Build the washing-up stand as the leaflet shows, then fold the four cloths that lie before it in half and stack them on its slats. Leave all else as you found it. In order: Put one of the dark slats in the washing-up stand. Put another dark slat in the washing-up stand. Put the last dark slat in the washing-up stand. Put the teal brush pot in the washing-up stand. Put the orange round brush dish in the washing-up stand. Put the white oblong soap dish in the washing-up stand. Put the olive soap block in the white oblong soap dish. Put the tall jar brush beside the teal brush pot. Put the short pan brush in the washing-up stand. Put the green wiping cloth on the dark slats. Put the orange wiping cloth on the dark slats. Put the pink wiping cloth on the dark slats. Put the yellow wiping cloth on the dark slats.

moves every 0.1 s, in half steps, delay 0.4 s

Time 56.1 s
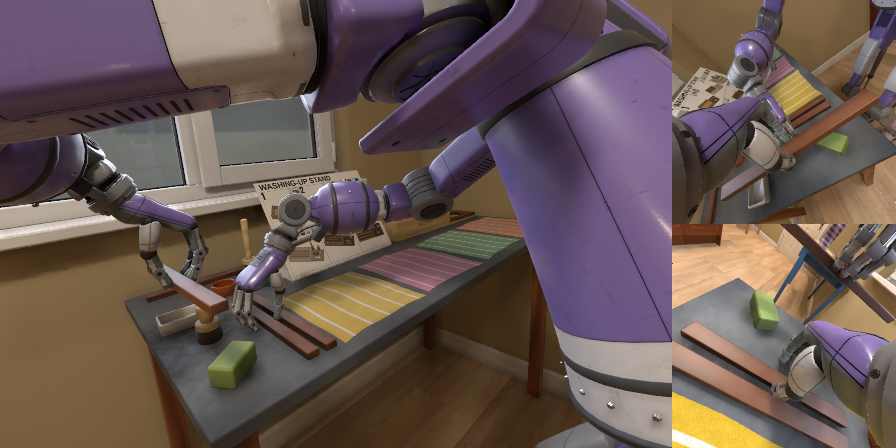C512 R461576396500600500424500435035t515520625i521570625m504570625r488571622e550525427 L438541370500600500426500433020t515472625i520437625m504437625r488438622e445487289

hold
Rt500501500
Rt500499500
Rt500498500
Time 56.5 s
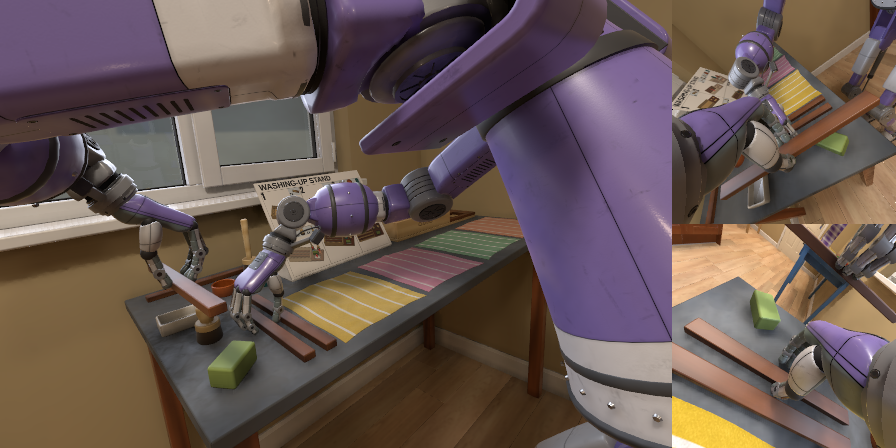C512 R461577396501600500424501435032t515523625i521570625m504570625r488571622e549525426 L438541370500600500426500433020t514472625i520438625m504437625r488438621e445487289

Rt500502500i500497500m500498500r500497500
Rt500504500i500495500m500496500r500495500
R500502500i500495500m500496500r500495500
Rt500499500i500495500m500496500r500495500
Rt500498500i500495500m500496500r500495500
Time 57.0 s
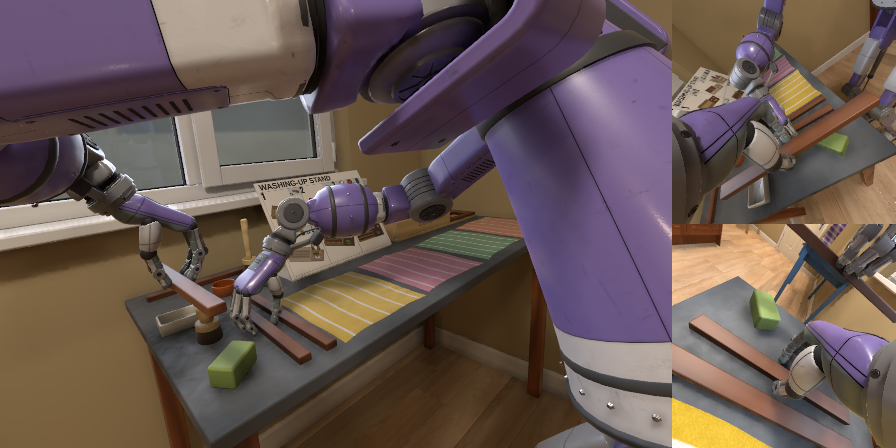C512 R461577395500600500424500435031t515524624i521570625m504570625r488571622e549525426 L438541370500600500426500433020t514472625i520438625m504437625r488438621e445487289

Ri500494500m500496500r500495500 Lt500486496m500503499r500501500
Ri500500499m500496500r500495500
Rm500496500r500494500
Ri500502500m500496500r500499500
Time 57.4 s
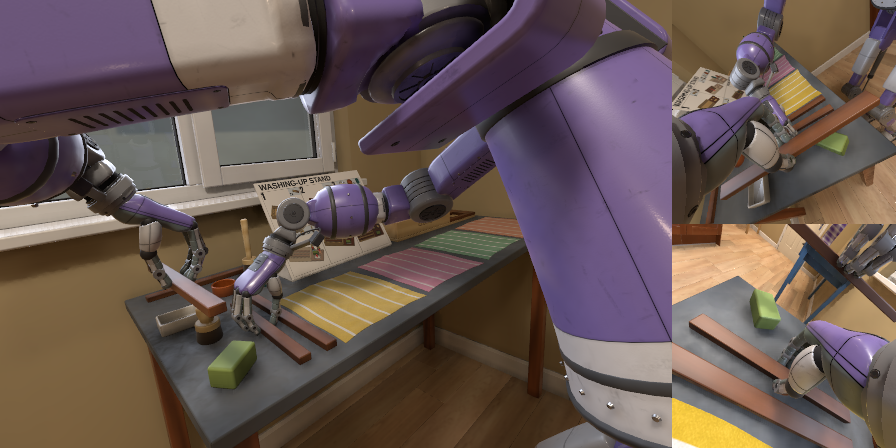C512 R461578395500600500424500435024t515526624i521564626m504565625r488564622e549525426 L438541370500600500426500433020t514472625i520438625m504437625r488438621e445487289

Rt500502500m500501500r500498499
Rt501509498i500497499m500500499r500498499
Rt501516497i500493498m500498499
Rt502519495i500491497m500495498r500497499
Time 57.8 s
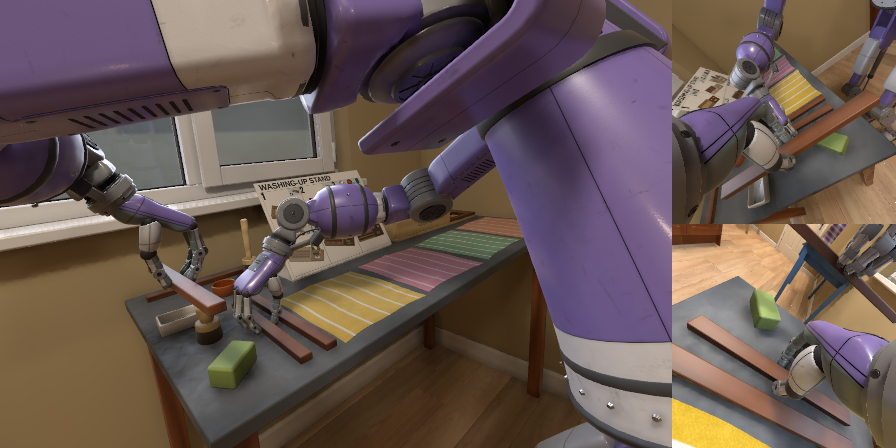C512 R461578395500600500424500435023t515524624i521563625m504561625r487559622e549525426 L438541370500600500426500433020t514472625i520437625m504437625r488438622e445487289

Rr501496498
Ri499491498m500494498
Rt500517495
Ri499491497r500497499
R500498500r500498499
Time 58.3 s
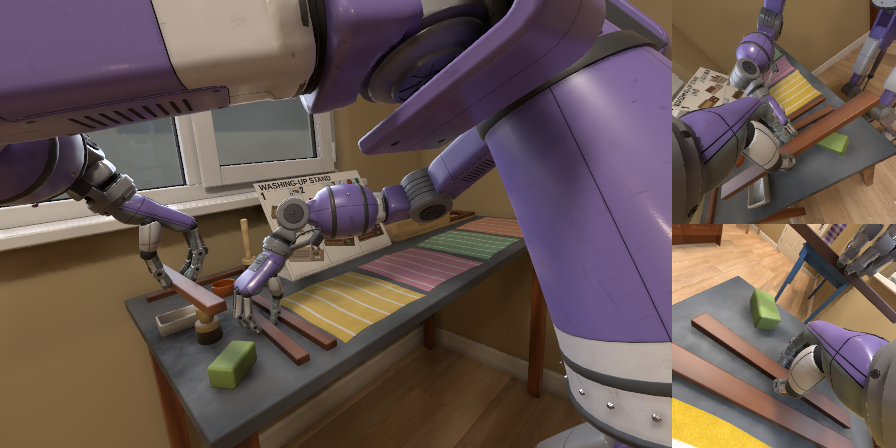C512 R461578395500600500424500434019t515527624i521562625m504561625r487560622e549525426 L438541370500600500426500433020t514472625i520437625m504437625r488438622e445487289

R500494500
R500488500
R500476500
R500464502
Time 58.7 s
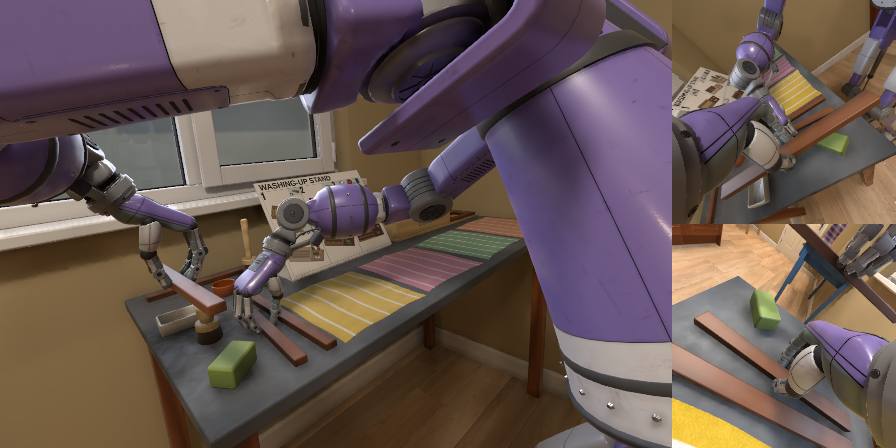C512 R461578395500600500424500434019t516527624i520561625m504560625r488559621e549525426 L438541370500600500426500433020t514472625i520437625m504437625r488438622e445487289

R500450502
R500438502e495474522
R503438503e497472523 Le498492500
R508442506
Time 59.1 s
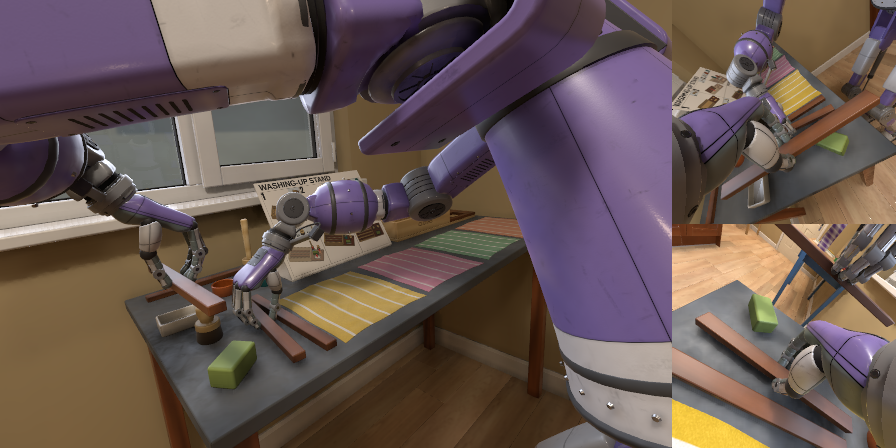C512 R461574395500600500424500435019t516527624i520562625m504560625r487559621e549525427 L438541370500600500426500433020t514472625i520437625m504437625r488438622e445487289

R517452512500504500500t499517495
R527460520500506500500
R538470528500508500500
R545476534500510500500
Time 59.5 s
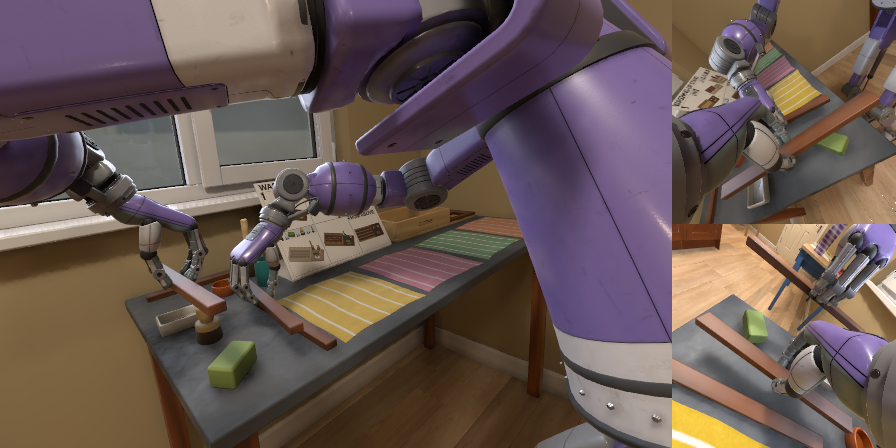C512 R461561396500600500424500435019t516527624i520562625m504560625r487559621e549520431 L438541370500600500426500433020t514472625i520437625m504437625r488438622e445486289

R548480538500512500500
R548482538500512500500
R550482537500512498500
R550482537500512498500
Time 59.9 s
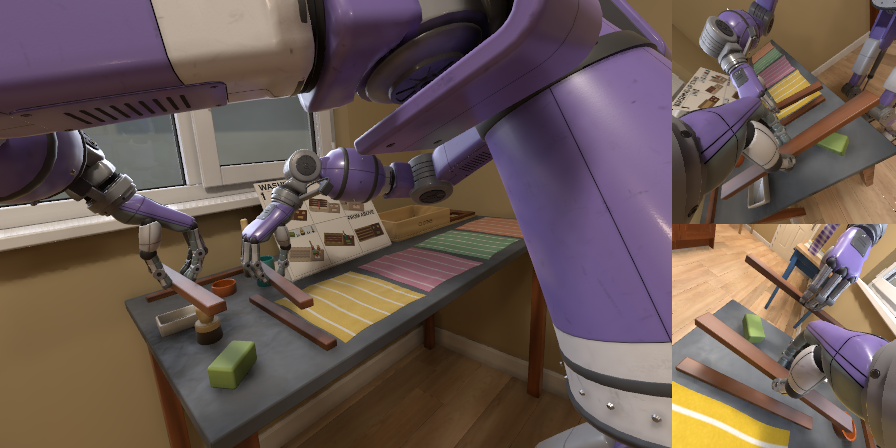C512 R468553401500600500421500438019t516527624i520562625m504560625r487559621e554518436 L438541370500600500426500433020t514472625i520437625m504437625r488438622e445486289

R550482537500512498500t498517495i500491497
R550482539500512500500
R550482537500510500500
R550482537498510499500 Lt501487496i501508497
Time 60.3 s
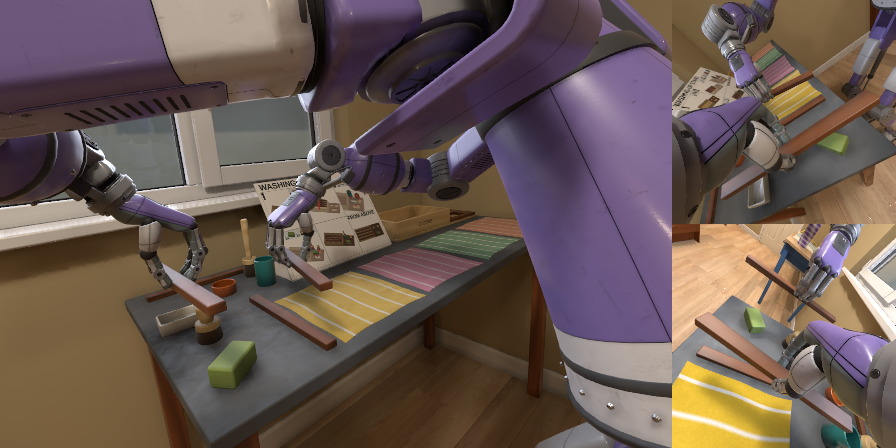C512 R479549409500600500416500446019t516527624i520562625m504560625r487559621e566517442 L438541370500600500426500433020t514472625i520437625m504437625r488438622e445486289

R550482537500512498500
R548482538500512500500
R540484532500510500500
R532488523500508498500e537482510
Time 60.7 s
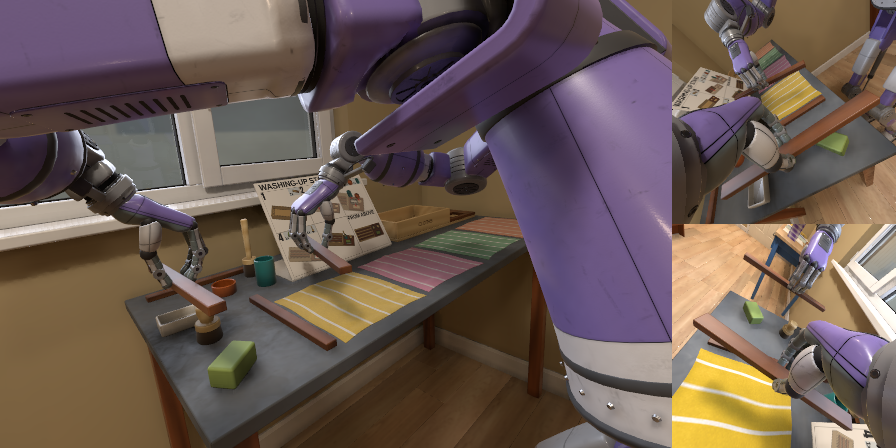C512 R490545417499600500412500453019t515527624i521562625m504561625r487560621e578516447 L438541370500600500426500433020t514472625i520437625m504437625r488438622e445486289

R520492516
R513496509500502500500
R505498505
hold
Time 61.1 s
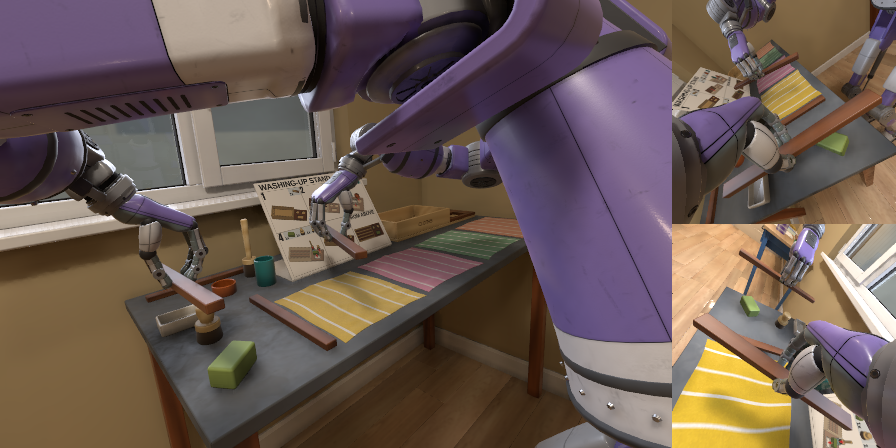C512 R499542425499600500408500461019t515527624i521561625m504561625r487560621e590513449 L438541370500600500426500433020t515472624i522438625m504437625r488438622e445486289

Rm501494497r500499500
hold
hold
R500500500500502500500 L502500501500498500500
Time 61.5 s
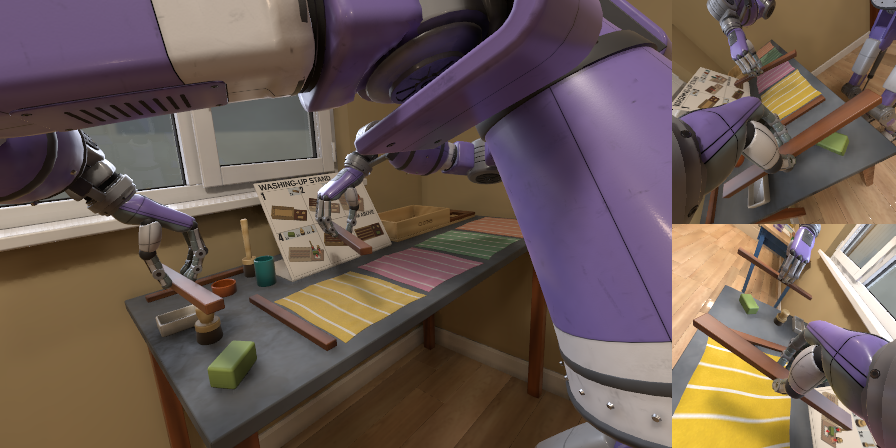C512 R502541426500600500407500462019t515527624i521561625m504561625r487560621e594511450 L438541370500600500426500433020t515472624i522438625m504437625r488438622e445486289

R502500501500504500500r500497499 L502500501500496500500
R505498503500510500500 L504498501500490500500
R507498503500514500500 L506498501500484500500
R509498504500518500500 L507498503500476500500
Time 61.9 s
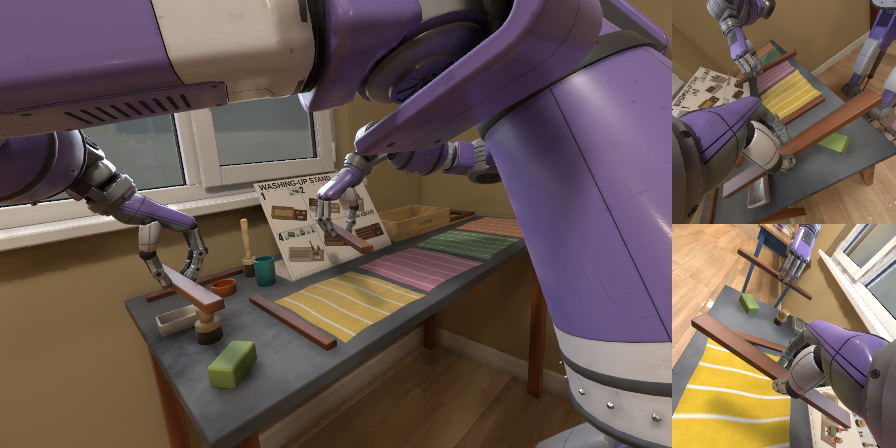C512 R502541426500600500407500463019t515527624i521561625m504561625r487560622e594511450 L438541370500600500426500433020t515472624i522438625m504437625r488438622e445486289

R509498504500522500500 L509498504500472500500
R512498505500524500500 L509498504500470500500
R512498505500524500500 L511498504500468500500
R512498505500522500500 L511496504500470500500
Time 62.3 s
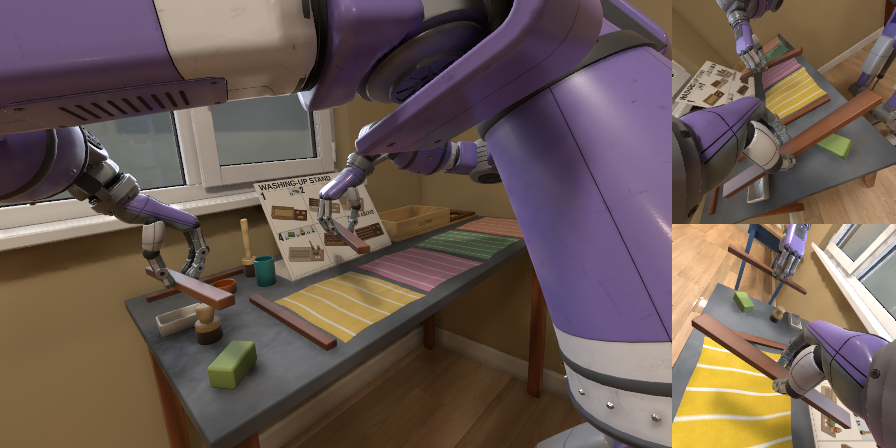C512 R503541427500600500404500470019t515527624i521561625m504561625r487560622e595511450 L439541370500600500433500426020t515472624i522438625m504437625r488438622e446485287

R510498506500522500500 L509498504502470500500
R510498506500524500500 L509498504502470500500t502486497i499507498r500503499
R511498504500524500500 L511498504500470500500
R512498505500524500500 L511498504500470500500
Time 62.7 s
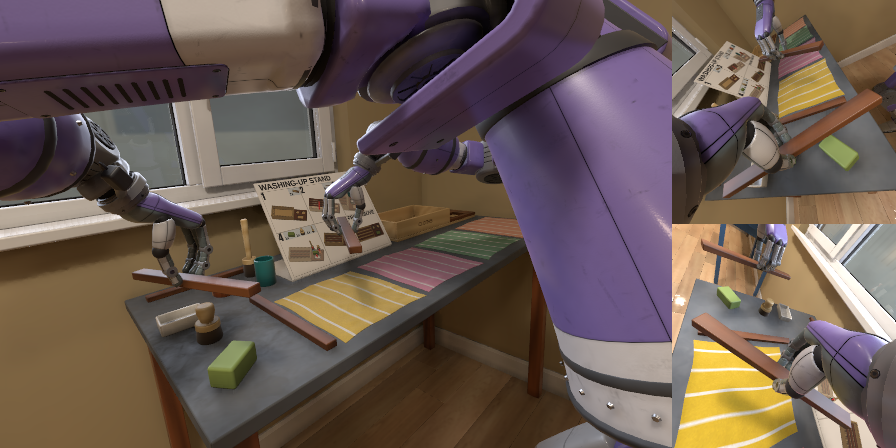C512 R505540428500600500401500488019t515527624i521561625m504561625r487560622e598511449 L441540371500600499451500413020t515472624i522438625m504437625r488438622e447484282

R512498505500524500500 L509498504500470500500
R512498505500522498500 L509498504500470500500
R510498506500522498500 L509498504500470500500
R510498506502524500500 L510498506500470500500
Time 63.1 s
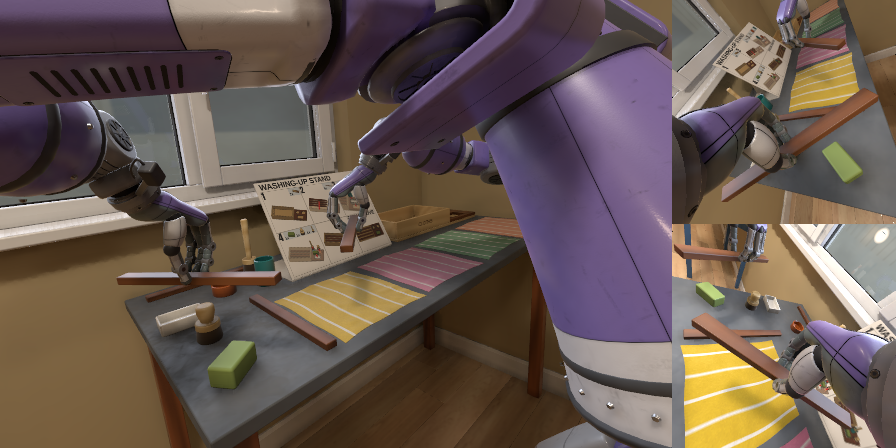C512 R507540429500600500400500506019t515527624i521561625m504561625r487560622e601512449 L444540372500600500473500404020t516472625i521437625m504437625r488439621e449482278

R509498504502524500500 L512498505500470500500
R511498504500524500500 L511498504500470500500t500487496
R512498505500524500500 L509498504500470500500
R512498505500524500500 L509498504500470500500
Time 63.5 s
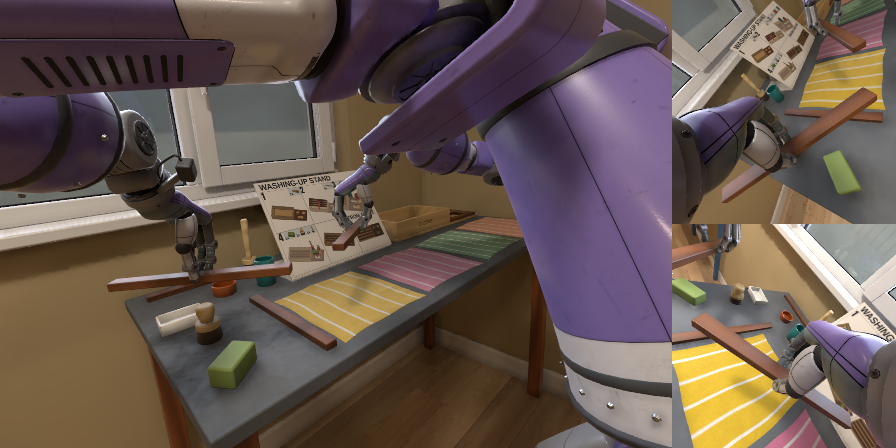C512 R510539431500600500403500523019t515527624i521561625m504561625r487560622e602513448 L445540373500600500495500400020t516472625i521437625m504437625r488439621e451481276

R509498504500522500500 L511498504500470500500
R510500506500522500500 L511498504500470500500
R512498505500524500500 L511498504498468500500
R512498505500524498500 L510498506498470500500
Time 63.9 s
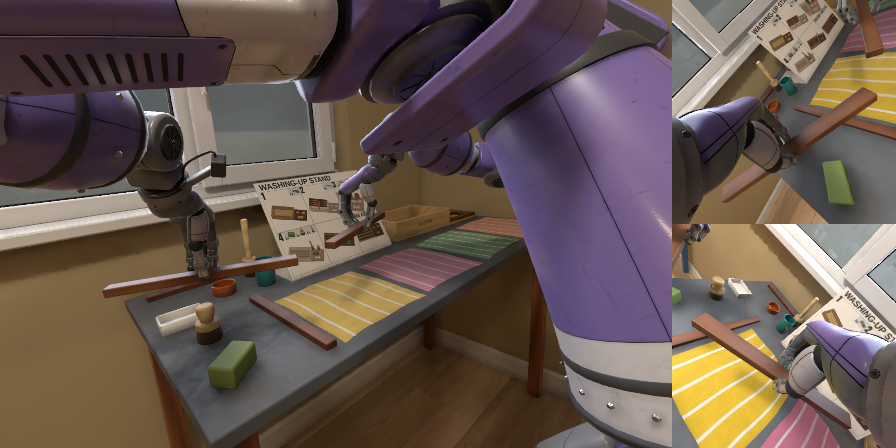C512 R512539432500600500409500541019t515527624i521561625m504561625r487560622e602514448 L448539374500600500518500402020t516472624i521437625m504437625r488439621e451481276

R512498505500524498500 L510498506500470500500t499487496m500503499
R510498506502524500500e492500502 L509498504502470500500
R509498504502522500500 L509498504500470502500
R509498504500518500500 L509498504498474500500e488506526
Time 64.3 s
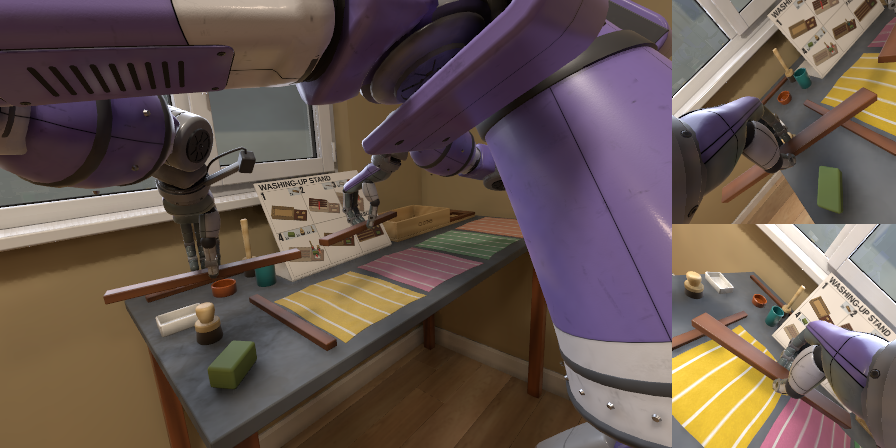C512 R515539433500600500417500556019t515527624i521561625m504561625r487560622e601515447 L450539375500600499540499408020t516472624i521437625m504437625r488439621e450482277

R507500504500516500500 L507498503500480500500
R505500503500512500500 L505498503500488500500
R502500500500506498500 L502500501500492500500
hold
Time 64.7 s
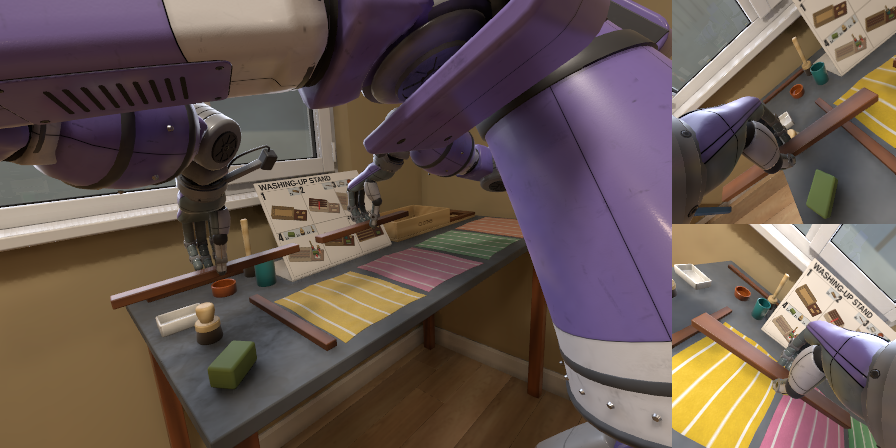C512 R517538434500600500428500569019t515527624i521561625m504561625r487560622e600516447 L452539376500600500559500419020t515472624i521437625m504437625r488439621e448485281

R500498500 L502500500
hold
hold
hold
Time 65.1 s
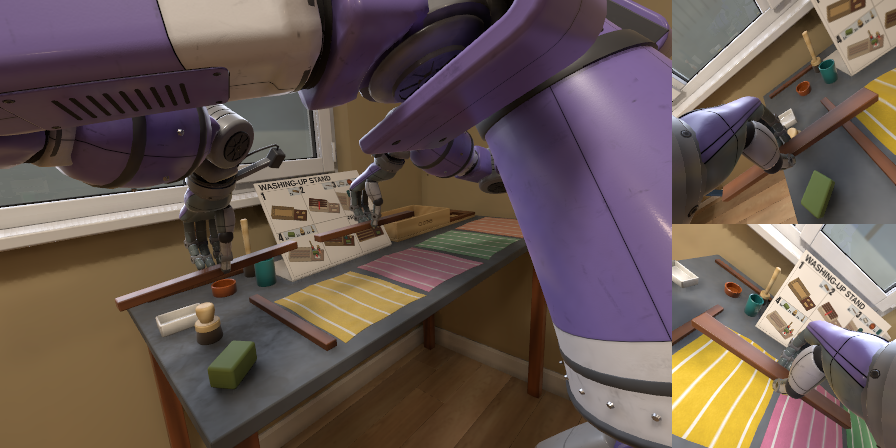C512 R518538434500600500433500575019t515527624i521561625m504561625r487560622e598517446 L453538376500600500566500425020t515472624i521437625m504437625r488439621e447486285

B500498500
B501496500
Rr501497499 B502493500
Rt500516495 B502491500
B502489500
L500500500t499487497i500508497 B503486500
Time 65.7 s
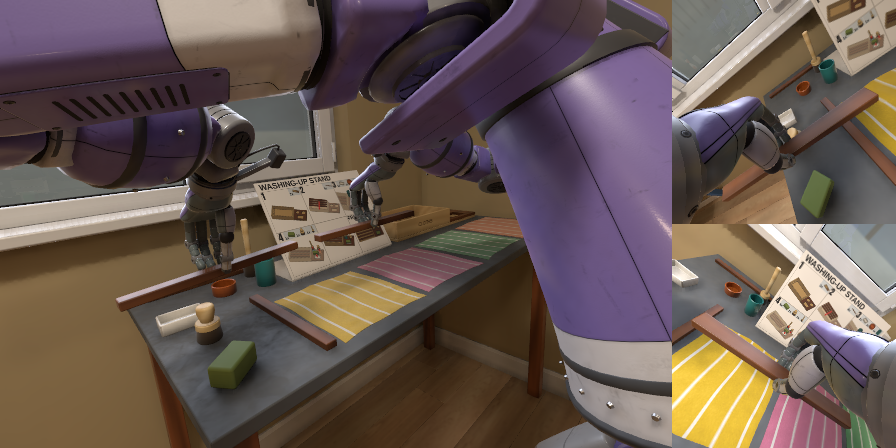C512 R518538434501600500433501574019t515527624i521561625m504561625r487560622e598517447 L453538376500600500566500425020t515472624i521437625m504437625r488439621e447486285

B503483500
B504481499
B505479499
B505477500
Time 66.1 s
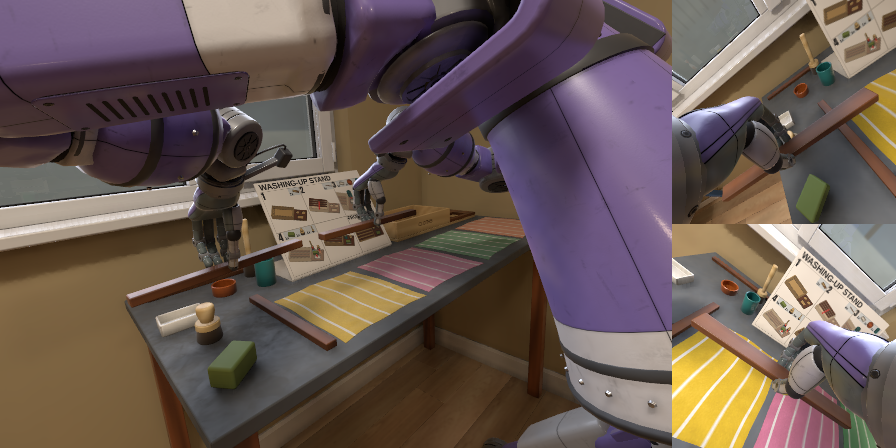C512 R520538438501600500433501574019t515527624i521561625m504561625r488560622e600517450 L455538379500600500566500425020t515472624i521437625m504437625r488439621e449486288

B505474500
R502500501 B506472500
B506470500
B507469500
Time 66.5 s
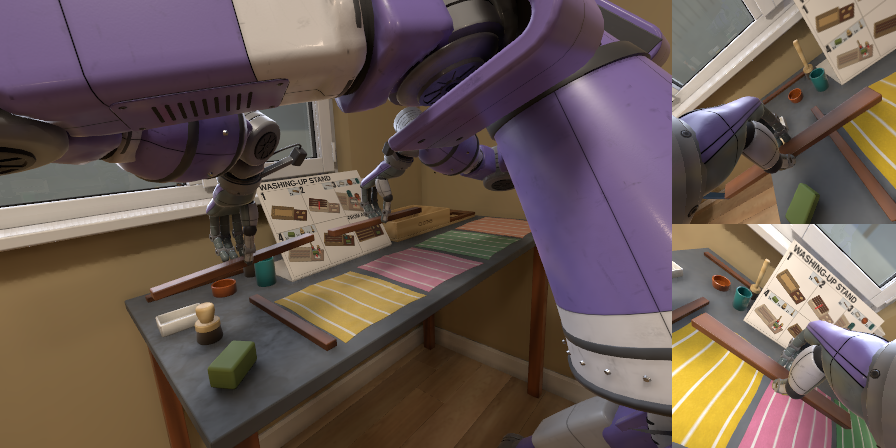C512 R525538444501600500433500575019t515527624i521561625m504561625r488560622e606517456 L460538386500600500566500425020t514472625i521438625m504437625r488439621e454486295

B507467499
B507466499
B507464499
B508463500
